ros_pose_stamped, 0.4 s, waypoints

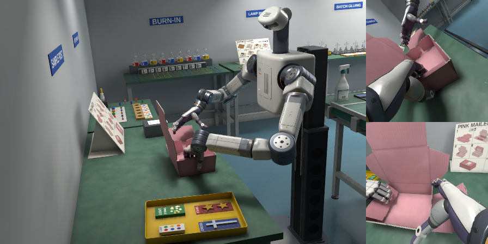R 482 -109 924, 6 66 -75, 99 -12 -3, 96, tips 18 -35 109, 21 128 109, 4 128 110, -12 128 107, -30 123 87. L 507 122 844, 1 -20 -98, -4 98 -20, 37, tips 15 -21 124, 21 -72 126, 4 -73 125, -13 -73 121, -28 -75 109. Base. Camera 815 1592 1544, -16 -94 -31, -98 19 -7
right_pose: {position: {x: 0.4821, y: -0.1089, z: 0.9235}, orientation: {x: -0.703, y: -0.615, z: -0.256, w: 0.247}}
right_gripper: {position: 0.0960}
right_thumb: {thumb_x: 0.0182, thumb_y: -0.0354, thumb_z: 0.1088}
right_index: {index_x: 0.0209, index_y: 0.1275, index_z: 0.1093}
right_middle: {middle_x: 0.0040, middle_y: 0.1280, middle_z: 0.1105}
right_ring: {ring_x: -0.0124, ring_y: 0.1280, ring_z: 0.1069}
right_little: {little_x: -0.0302, little_y: 0.1225, little_z: 0.0866}
left_pose: {position: {x: 0.5068, y: 0.1223, z: 0.8437}, orientation: {x: -0.020, y: 0.995, z: -0.100, w: 0.003}}
left_gripper: {position: 0.0367}
left_thumb: {thumb_x: 0.0149, thumb_y: -0.0208, thumb_z: 0.1244}
left_index: {index_x: 0.0210, index_y: -0.0723, index_z: 0.1258}
left_middle: {middle_x: 0.0041, middle_y: -0.0726, middle_z: 0.1254}
left_ring: {ring_x: -0.0127, ring_y: -0.0729, ring_z: 0.1215}
left_little: {little_x: -0.0276, little_y: -0.0752, little_z: 0.1094}
base: {forward: 0.0000, left: 0.0000, turn_left: 0.000}

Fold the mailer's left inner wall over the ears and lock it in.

right_pose: {position: {x: 0.4835, y: -0.1053, z: 0.8818}, orientation: {x: -0.696, y: -0.624, z: -0.278, w: 0.222}}
right_thumb: {thumb_x: 0.0152, thumb_y: -0.0233, thumb_z: 0.1183}
right_index: {index_x: 0.0209, index_y: 0.1170, index_z: 0.1177}
right_middle: {middle_x: 0.0041, middle_y: 0.1187, middle_z: 0.1168}
right_ring: {ring_x: -0.0124, ring_y: 0.1160, ring_z: 0.1159}
right_little: {little_x: -0.0277, little_y: 0.1137, little_z: 0.0957}
left_pose: {position: {x: 0.5066, y: 0.1228, z: 0.8436}, orientation: {x: -0.020, y: 0.995, z: -0.100, w: 0.002}}
left_gripper: {position: 0.0357}
left_thumb: {thumb_x: 0.0151, thumb_y: -0.0210, thumb_z: 0.1245}
left_index: {index_x: 0.0210, index_y: -0.0713, index_z: 0.1259}
left_middle: {middle_x: 0.0042, middle_y: -0.0723, middle_z: 0.1253}
left_ring: {ring_x: -0.0127, ring_y: -0.0724, ring_z: 0.1214}
left_little: {little_x: -0.0276, little_y: -0.0754, little_z: 0.1094}
